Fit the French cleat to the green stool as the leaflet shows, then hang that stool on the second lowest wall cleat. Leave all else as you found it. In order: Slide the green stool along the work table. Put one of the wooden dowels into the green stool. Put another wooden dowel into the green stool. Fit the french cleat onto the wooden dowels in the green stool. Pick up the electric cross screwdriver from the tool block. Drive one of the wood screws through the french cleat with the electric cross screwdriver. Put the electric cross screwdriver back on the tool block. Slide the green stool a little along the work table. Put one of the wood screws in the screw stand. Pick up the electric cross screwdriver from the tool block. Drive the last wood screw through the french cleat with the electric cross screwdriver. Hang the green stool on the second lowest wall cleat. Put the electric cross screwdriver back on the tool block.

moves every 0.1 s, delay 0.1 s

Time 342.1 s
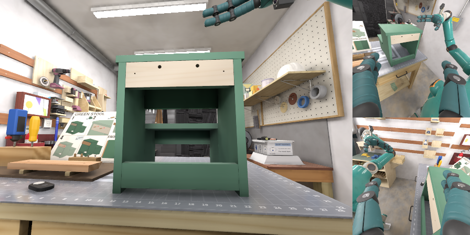C493 R524433313402520495493488599126t500425646i512574647m488574647e604482277 L451438260562530573578490438126t500575645i512426647m488426647e364470246 E506493

hold
E509507
E528523
E546537
E548539
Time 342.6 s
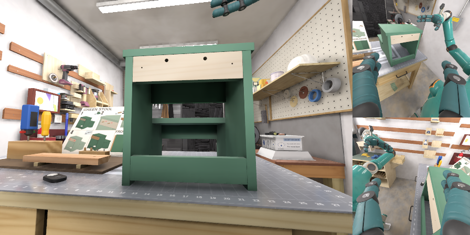C496 R529432310402520502500488599126t500425646i512574647m488574647e607481269 L453437262566530569574490433126t500575645i512426647m488426647e366469254 E510496

E533526
hold
hold
hold
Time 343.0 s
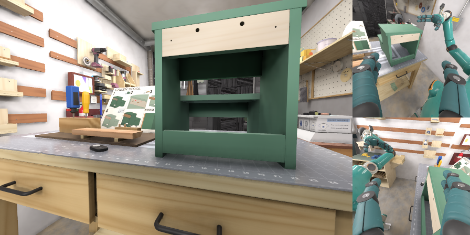C503 R540430305403520516514488598126t500425646i512574647m488574647e611478253 L458435268576530558563490423126t500575645i512426647m488426647e371466272 E518503

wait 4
B499502498
B498505496
B498508493
B497511490
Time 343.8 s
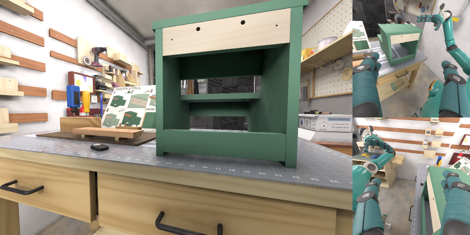C503 R540430305403520516514488598126t500425646i512574647m488574647e611478253 L458435268576530558563490423126t500575645i512426647m488426647e370466273 E518503

B496514488
B495517485
B494519483
B493521481
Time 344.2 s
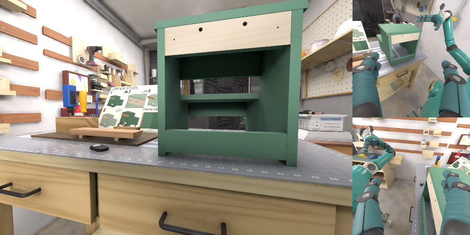C503 R540430305403520516514488598126t500425646i512574647m488574647e611478253 L458435268576530558563490423126t500575645i512426647m488426647e371466272 E518503

B492524479
B492526476
B492529474
B491531473
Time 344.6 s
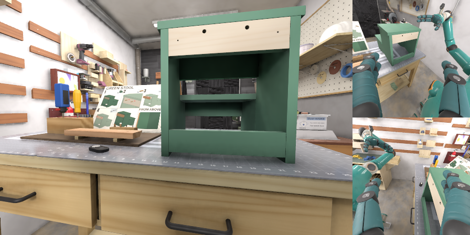C503 R540430305403520516514488598126t500425646i512574647m488574647e610478252 L458435268576530558563490423126t500575645i512426647m488426647e370466274 E518503

B490532472
B490534470
B490535468
B489537467
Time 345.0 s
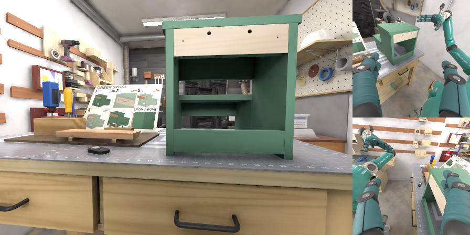C503 R540430305403520516514488598126t500425646i512574647m488574647e611478253 L458435268576530558563490423126t500575645i512426647m488426647e371466273 E518503

B489538467
B489538466
B489539465
B489539465
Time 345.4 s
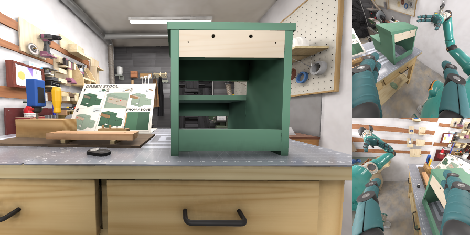C503 R540430305403520516514488598126t500425646i512574647m488574647e611478253 L458435268576530558563490423126t500575645i512426647m488426647e371466273 E518503

B489539465
B488539465
B489538466
B489538466
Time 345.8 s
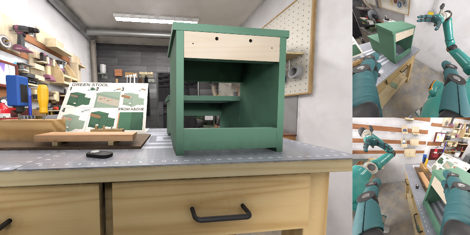C503 R540430305403520516514488598126t500425646i512574647m488574647e610478251 L458435268576530558563490423126t500575645i512426647m488426647e370466274 E518503

B489537468
B489536469
B490534469
B491533470
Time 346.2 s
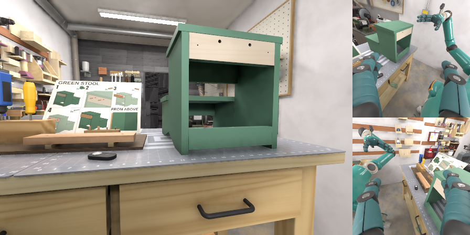C503 R540430305403520516514488598126t500425646i512574647m488574647e610478251 L458435268576530558563490423126t500575645i512426647m488426647e370466274 E518503

B491531472
B491530474
B491527476
B492525478
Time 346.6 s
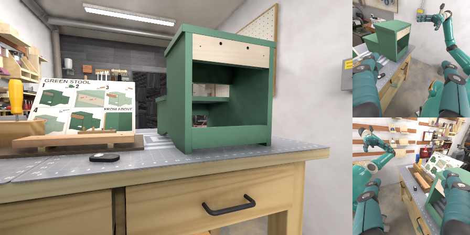C503 R540430305403520516514488598126t500425646i512574647m488574647e611478253 L458435268576530558563490423126t500575645i512426647m488426647e371466272 E518503

B493523480
B494520482
B495517484
B496514487
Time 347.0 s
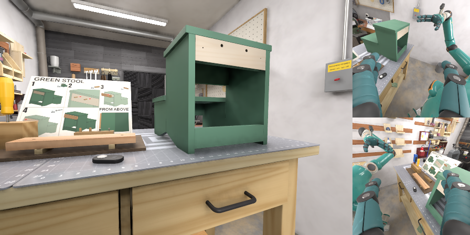C503 R540430305403520516514488598126t500425646i512574647m488574647e611478253 L458435268576530558563490423126t500575645i512426647m488426647e371466272 E518503

B496512490
B497509492
B498506494
hold
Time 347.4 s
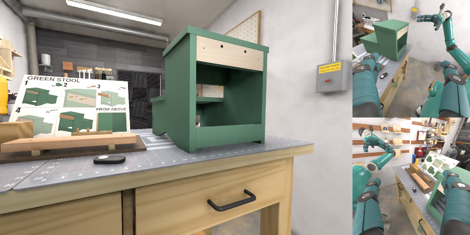C503 R540430305403520516514488598126t500425646i512574647m488574647e611478253 L458435268576530558563490423126t500575645i512426647m488426647e371466273 E518503

hold
R503502502500501500500t500501500i500499500m500499500 L502501502500501500500t500499500i500501500m500501500
R509510513497508500500t500509500i500491500m500491500 L508504510497507500500t500491500i500509500m500509500
R516519524495514500500t500512500i500488500m500488500 L514508520494514501500t500488500i500512500m500512500
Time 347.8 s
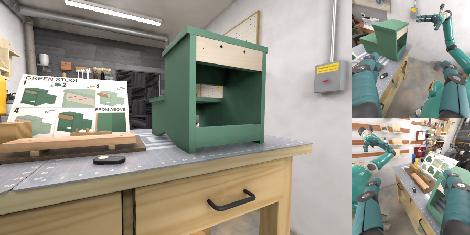C503 R541431306404520518516489598126t500426646i512573647m488573647e612479252 L459435269577530557562490422126t500574646i512427647m488427647e371469274 E518503

R519522528494517500500t500511500i500489500m500489500 L519509525493517501500t500489500i500511500m500511500
R519521528494517500500t500508499i500490499m500490499 L524508527492517502500t500492500i500511500m500511500
R518519527495517500500t500506500i500489500m500489500 L529506529492516502500t500493500i500511500m500511500
R515518526495517500500t500506500i500489500m500489500 L533505530492515502500t500494500i500511500m500511500
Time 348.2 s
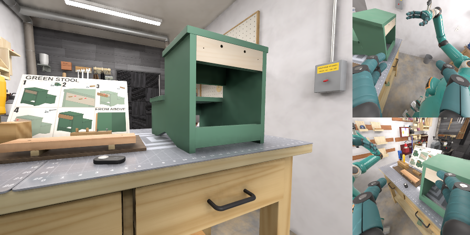C503 R549439317410522537537497593104t500439646i512559647m488559647e616482247 L467438278586537535544482412105t500562646i512440647m488440647e374476279 E518503

R512517522496515499500t500506500i500488500m500488500 L531504526494511502500t500494500i500511500m500511500e501484500
R509514518497512499500t500507500i500489500m500489500 L527502522495507501500t500494500i500511500m500511500e498474492
R507512516497511499500t500508500i500489500m500489500 L525501519496506501500t500493500i500511500m500511500e499470492
R505511514498510500500t500508500i500488500m500488500 L523501516497505502500t500492500i500511500m500511500e502468493
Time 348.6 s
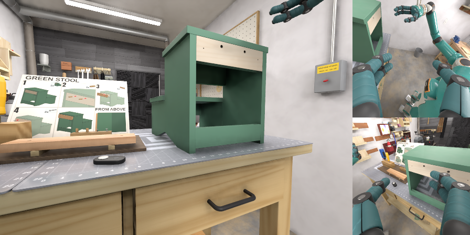C503 R555447328421526556558503581080t500447646i512544647m488544647e619483244 L481441291589542514528472408081t500553646i512455647m488455647e374466278 E518503

R505510513499508500500t500509500i500495500m500495500 L521499514497502501500t500491500i500510500m500510500e505470496
R505512512498507499500t500509500i500495500m500495500 L519499512497500501500t500491500i500505500m500505500e512485511
R504509511498508499500t500509500i500496500m500496500 L518498511498501501500t500491500i500504500m500504500e518497525
R504511511498508499500i500499500m500499500 L519500512498501501500t500491500
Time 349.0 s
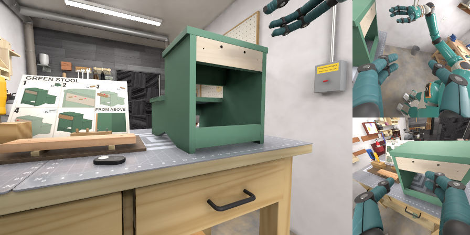C503 R557451334428528563567504574063t500456646i512537647m488537647e619483243 L489441297589544510525469408063t500544646i512465647m488465647e377458279 E518503

R507517515498511499500t500507499i500492499m500492499 L529499516497498502500t500494499i500507499m500507499
R511523520498515499500t500501500i500499500m500499500 L541499519496496504500t500498500i500501500m500501500
R515530522498517499500t500506499i500496499m500496499 L549500517496492506500t500497500
R518532521498518499500t500502500i500502500m500502500 L551501514496488506500t500498500
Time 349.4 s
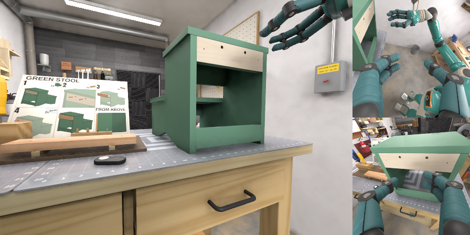C503 R561461342443532576581505559051t500463645i512531647m488531647e621484241 L505441305586550509530465411051t500536646i512469647m488469647e398456298 E518503

R521533518498518498500 L546502509498485506500
R525534516499518497500 L539504505499483506500
R528534516500518497500 L533506502500482505500
R529534519500518498500 L527510500500482505500
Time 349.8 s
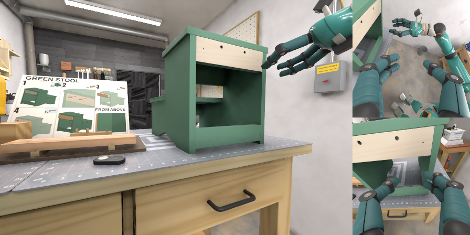C503 R572476351467535587594504534050t500466645i512533646m488533646e622488238 L524443309577558526552466422050t500534646i512467647m488467647e418445304 E518503

R519525523501515498500 L521512499501482505500
R506514525501511498500 L517514499502482506500
R499507522501508498500 L512516500502482505500
R498504516501506499500 L509519501502483505500
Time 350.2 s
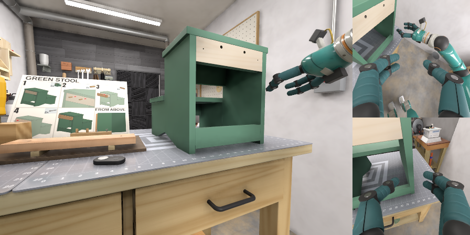C503 R579485361485535593599501515050t500466645i512533646m488533646e617492244 L533449310562564546574472439050t500534646i512467647m488467647e432437304 E518503

R499503510501504499500 L505522501503483505500
R500502506500503499500 L502524503504483505500
R500501503 L498526506505483505500
L495528508506483505500
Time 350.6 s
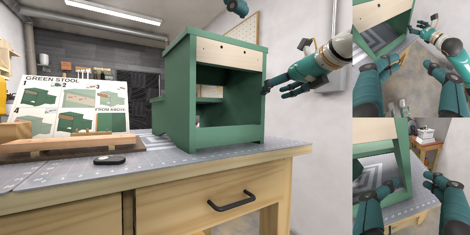C503 R579487365491535593600500509050t500466645i512533646m488533646e614493247 L534459312542565563589481459050t500534646i512467647m488467647e443434303 E518503

L492530511507484505500
L489532515508484505500
L485533518509485504500e514503500
L483532521510486504500e511497497
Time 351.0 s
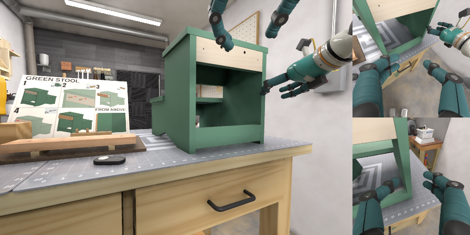C503 R579487365491535593600500509050t500466645i512533646m488533646e614493247 L529473318520559578598491482050t500534646i512467647m488467647e451436303 E518503

L482529525511487504500e511491493
L482525527512488504500e512492493
L484517525512490503500e513495494
R500503500500500500500 L488511521509492502500e510499497
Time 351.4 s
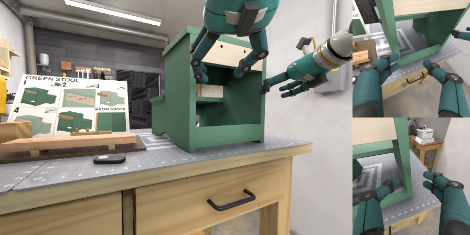C503 R579486365491534594600500509050t500466645i512533646m488533646e614493247 L521484329500545589600499500050t500534646i512467647m488467647e456433300 E518503

R500501500 L492506516507494501500e507499498
L494503512505496501500e505497497
L496504508503497501500e505498498
L498501505e503496497
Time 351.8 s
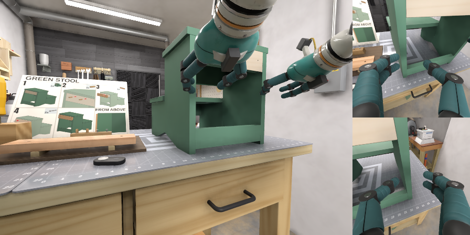C503 R579487365491534594600500509050t500466645i512533646m488533646e614493247 L517486336492535593600500508050t500534646i512467647m488467647e459432299 E518503

L499501502501499500500e502496497
hold
hold
hold
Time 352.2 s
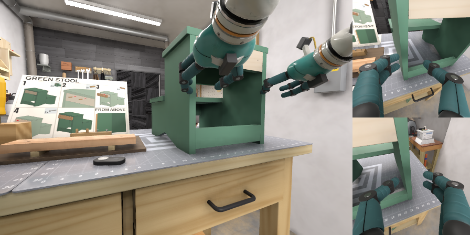C503 R579487365491534594600500509050t500466645i512533646m488533646e614493247 L516487337491534594600500510050t500534646i512467647m488467647e460432298 E518503

hold
hold
hold
hold
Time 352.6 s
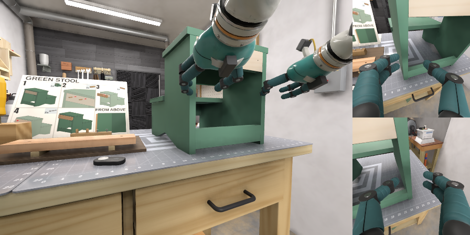C503 R579487365491534594600500509050t500466645i512533646m488533646e614493247 L516487337491534594600500510050t500534646i512467647m488467647e459431298 E518503

R495498513 L493497514
R490496526500499500500 L485495527t500499500
R487496529t500504500i500497500m500497500 L482495531500499500500
R489497526t500503500 L484495529t500496500i500504500m500504500
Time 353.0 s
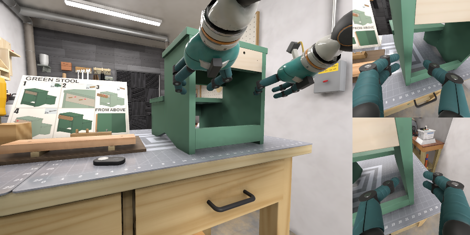C503 R576486372490534593599500510050t500466645i512533646m488533646e610492252 L512485344490534593599500510050t500534646i512467647m488467647e455431300 E518503

R491498521t500506499i500495499m500495499 L488497525t500494499i500505499m500505499
R493499517t500516496i500488498m500488498 L491499520t500497500i500503500m500503500
R495500511t500504500i500497500m500497500 L495500511t500492499i500506499m500506499
Rt500496501i500502501m500502501 L498500503t500501500i500500501m500500501
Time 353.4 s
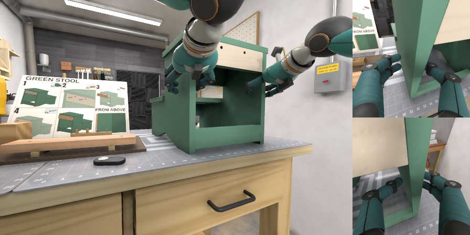C503 R572485381490534593599500510029t500478643i512524645m488524645e602489260 L507484354490534593599500511040t500529645i512472647m488472647e446432301 E518503

Rt500492502 Li500499500m500499500
Rt500503501i500497501m500497501 Lt500497500i500503500m500503500
Rt500504500 L500500500t500496501i500506500m500506500
R500500500t500505500i500495500m500495500 Lt500496500i500505500m500505500
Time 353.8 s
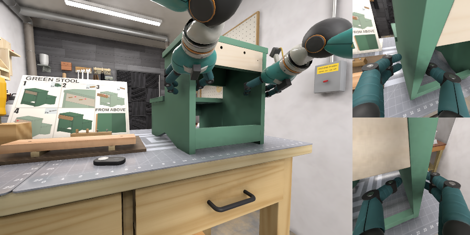C503 R572485381490534593599500510033t500475645i512525647m488525647e602489260 L507484354490534594599500511035t500526645i512475647m488475647e446432301 E518503

Rt500505500i500494500m500494500 Lt500495500i500505500m500505500
Ri500494500m500494500 Lt500495500i500505500m500505500
Rt500505500i500494500m500494500 Lt500495500i500505500m500505500
Rt500505500i500494500m500494500 Lt500495500i500505500m500505500
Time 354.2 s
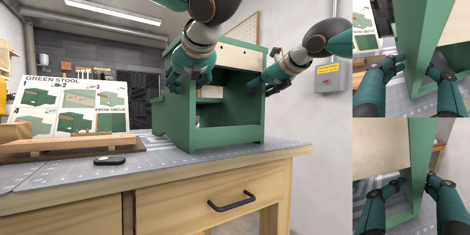C503 R572485381490534593599500510022t500480645i512519647m488519647e602489260 L507484354490534594599500511024t500521646i512480647m488480647e446432301 E518503

Rt500505500i500494500m500494500 Lt500499500i500505500m500505500
Rt500499500i500494500m500499500 Li500505500m500505500
Ri500494500 Lt500501500i500500499m500505500
Rt500509497i500494498m500492497 Lm500505500
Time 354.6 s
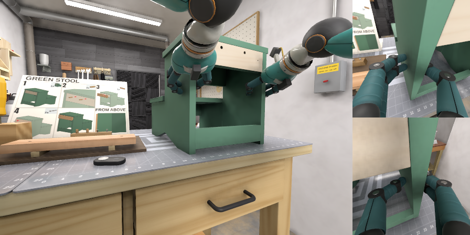C503 R572485381491534593599500510019t500480646i512514648m488517647e602489260 L507484354490534594599500511020t500521646i512483647m488485647e446432301 E518503

Rt500524490i500485493m500481493 Lt500498499i500503499m500501499
Rt500535481i500476487m500473487 Lt500484494i500513496m500510495
Rt500536478i500473485m500471485 Lt500471486i500523491m500520490
Ri500472484m500470484 Lt500464479i500529486m500527486
hold
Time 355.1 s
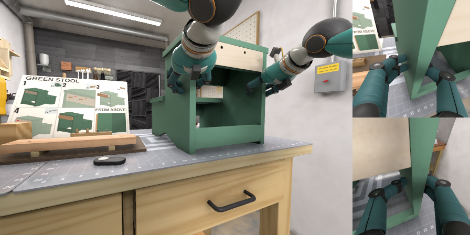C503 R572485381490534593599500511013t500484645i512513647m488515647e602489260 L507484354490534593599500511015t500518645i512485646m488488646e446432301 E518503

Rt500534479
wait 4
R501499499
L501499499
hold
hold
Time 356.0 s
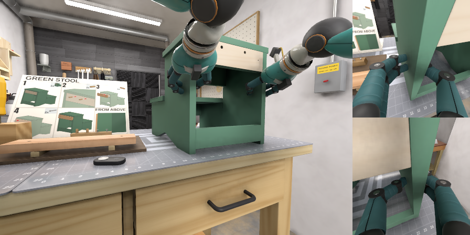C503 R572485381490534593599500511013t500484645i512513647m488515647e602489260 L507484354489534593599500512015t500518645i512485646m488488646e447432301 E518503

R502499496500501501500 L498499501500503500500
R502499492500503501500 L496499504500504500500
R501499489500505500500 L494499506500505500500
R502499488501505500500 L493499509500506500500
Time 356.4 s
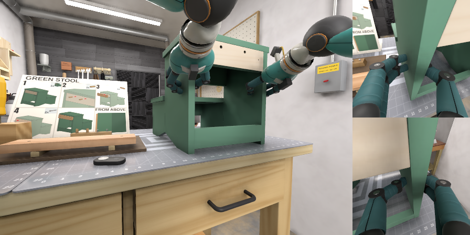C503 R572485379493534594600500507013t500484645i512513647m488515647e603490259 L505484355493534594600500507015t500518645i512485646m488488646e443432301 E518503

R501500487500505500500 L492499512500506500500
R501499486500506500500 L492499514500506500500
R500499485500507500500 L491499515501507500500
R498499483500508500500 L490499518501508500500
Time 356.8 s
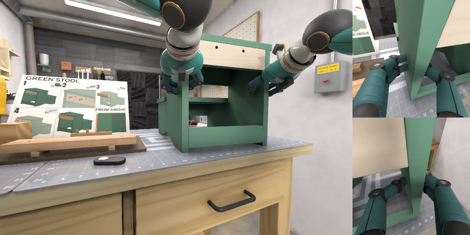C503 R572485375501534594600500499013t500484645i512513647m488515647e604492258 L502484360501534594600501499014t500517644i512485646m488488646e435433302 E518503

R495499481500509500500 L489499522500509500500
R492499481500509500500 L488499525500510500500
R488499481500510500500 L487499529500510499500e470507497
R485499481500511500500 L487499531500511499500t500468482i500528486e471505495
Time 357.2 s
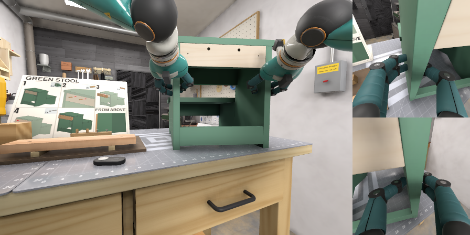C503 R570485368513534593599500487012t500484645i512513647m488514646e604493258 L498485367513535593599501486013t500517644i512485646m488488646e426435301 E518503

R480499482500511500500e489497510 L487499535501512500500
R475499483500512500500t500534480i500471484m500472486e486487513 L486499538501512500500
R471499484500512500500e483478515 L488499540500512499500
R468499485500511500500e478474517 L489499540500513499500
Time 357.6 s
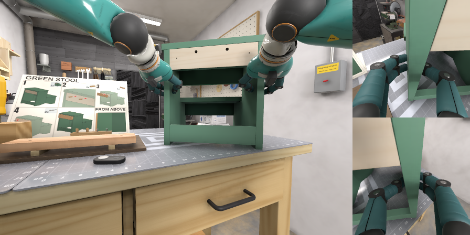C503 R562485362530534589595500468012t500484645i512513647m488514646e599491262 L492484381528534589595500470013t500516644i512486646m488487646e414438299 E518503

R464499487500511500500e472474519 L490499540500513500500
R462499490500511500500e465474520 L492499540500512500500
R461499492500511500500e461473519 L494500538500512499500e504514508
R461499494500510500500t500535479i500471483m500475487e457473516 L496501536500511499500i500527486m500528486
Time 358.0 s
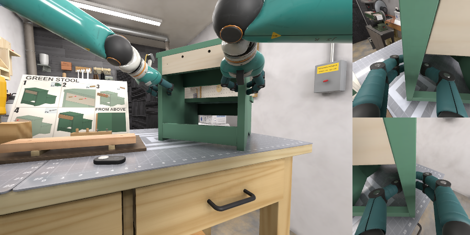C503 R547484358548534581586500449012t500483645i512513647m488512646e582477272 L487484400547535581587500450012t500516643i512487646m488486646e411442301 E518503

R461499497500509500500e456475513 L497502534500510499500
R463499499500508500500e455476509 L499502533500509499500
R466499500500507500500e456480506 L501502530500508499500t500470484m500529485
R467499501499506500500e458484503 L502502528500507500500
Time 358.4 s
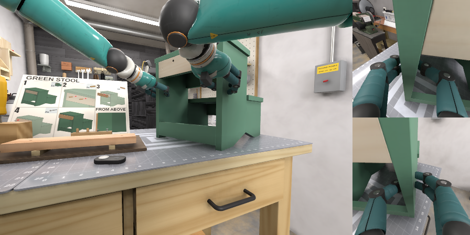C503 R534485358560533573577500437013t500483645i512513646m488512646e563468277 L486484412559534573578500438012t500515643i512487646m488486646e423442304 E518503

R471499501499505500500e461486501 L503502524500506500500
R473499500500504500500m500477489e465488498 L504502521500505499500
R475499500500503500500e467489497 L505502519500504499500t500469482i500526487m500528485
R478499501499502500500e470491496 L506502517500503499500
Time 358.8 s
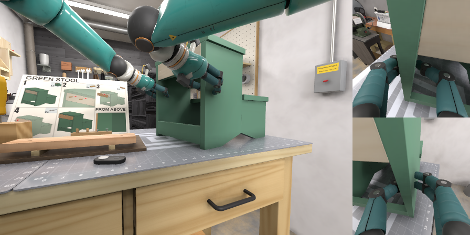C503 R526485359566534567571501429013t500482646i512512646m488511645e547463276 L486483420565534567572501430012t500515643i512487646m488485647e433449309 E518503

R480499501499501500500e472494496 L506503515500503499500
R482498501500501500500e475497495 L506503513499502499500
R486498499t500537477i500472485m500479490e485498497 L506503508499501499500
hold
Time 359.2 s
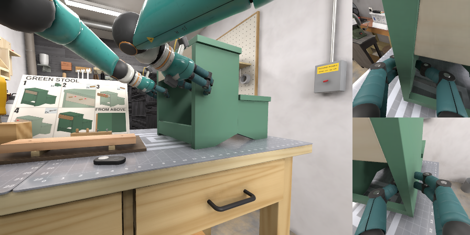C503 R521485361569534564567501426013t500481646i512512646m488510645e538462275 L486483424568534564568501427012t500514642i512486646m488484647e439457312 E518503

hold
hold
hold
R500500500500500500500 L500500500500500500500
hold
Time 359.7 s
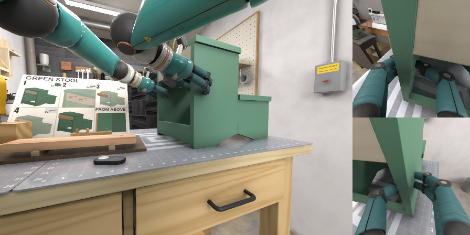C503 R521485361569534563567501426013t500481646i512512646m488510645e536463275 L486483424569534564568501427012t500514642i512486646m488484647e440459312 E518503

Rt500538476m500480491
Lt500471484i500528485m500531484
R500500500500500500500 L500500500500500500500
hold
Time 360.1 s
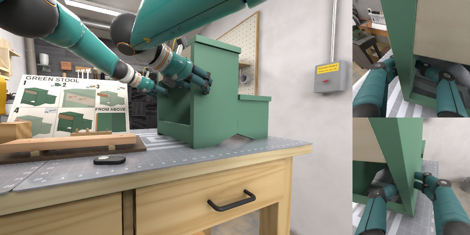C503 R521485361570534563566501425013t500481646i512512645m488510645e535463274 L486483424569534564567502426012t500514642i512486646m488484647e440460312 E518503

hold
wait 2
Rt500521490i500486494m500490496 Lt500484494i500515494m500516494
Rt500499500i500499500m500499500 Lt500499500i500501500m500501500
Rt500499500i500501500m500501500 Lt500501500i500499500m500499500
